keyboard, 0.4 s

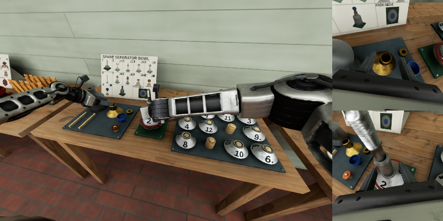R -73 342 412, -29 64 71, 92 0 38, 56. L -327 353 511, 50 65 57, 76 -1 -65, 60. Camera 444, 0 63 78, 100 0 0

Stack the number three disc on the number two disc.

R> d33 r14 s41
